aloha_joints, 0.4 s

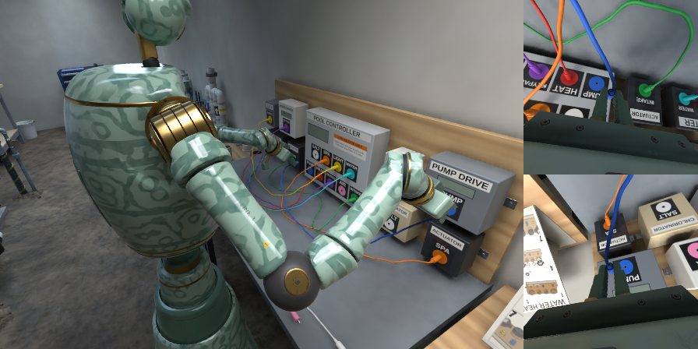R joints 19 47 1 105 65 -86 40, 542 -453 244, 69 -5 -72, 8 100 0, 12. L joints 42 33 -63 102 33 -87 92, 548 171 119, 70 7 -71, -7 100 3, 12. Torso joints 402. Base. Camera -37 -734 655, 38 79 -48, 89 -46 -6
[0.742, 0.568, -1.092, 1.776, 0.571, -1.525, 1.600, 0.11, 0.339, 0.828, 0.015, 1.825, 1.139, -1.506, 0.697, 0.11, 0.402, 0.000, 0.000, 0.000]

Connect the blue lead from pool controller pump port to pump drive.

[0.762, 0.554, -1.127, 1.654, 0.524, -1.336, 1.500, 0.00, 0.437, 0.807, -0.040, 1.681, 1.177, -1.429, 0.517, 0.00, 0.402, 0.000, 0.000, 0.000]
